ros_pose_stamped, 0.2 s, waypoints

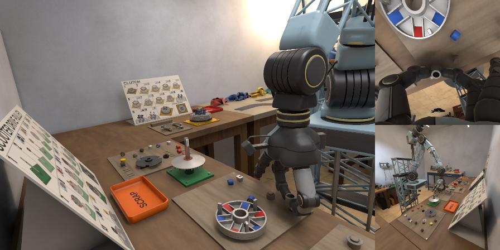R 517 6 15, 0 0 -100, -66 -75 0, 17, tips 0 -24 157, 30 120 161, 0 16 159, -30 120 161. Base. Camera 950 187 321, -64 -73 -26, -73 67 -9
pose: {position: {x: 0.5173, y: 0.0062, z: 0.0152}, orientation: {x: 0.935, y: -0.354, z: -0.001, w: 0.001}}
gripper: {position: 0.0175}
thumb: {thumb_x: 0.0000, thumb_y: -0.0243, thumb_z: 0.1574}
index: {index_x: 0.0303, index_y: 0.1200, index_z: 0.1607}
middle: {middle_x: 0.0000, middle_y: 0.0165, middle_z: 0.1595}
ring: {ring_x: -0.0303, ring_y: 0.1196, ring_z: 0.1613}
base: {forward: 0.0000, left: 0.0000, turn_left: 0.000}

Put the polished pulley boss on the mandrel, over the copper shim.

pose: {position: {x: 0.5173, y: 0.0062, z: 0.0352}, orientation: {x: 0.934, y: -0.358, z: 0.000, w: -0.002}}
gripper: {position: 0.0025}
thumb: {thumb_x: 0.0000, thumb_y: -0.0193, thumb_z: 0.1554}
index: {index_x: 0.0303, index_y: 0.1069, index_z: 0.1695}
middle: {middle_x: 0.0000, middle_y: 0.0085, middle_z: 0.1565}
ring: {ring_x: -0.0303, ring_y: 0.1072, ring_z: 0.1695}
base: {forward: -0.0003, left: 0.0000, turn_left: 0.001}
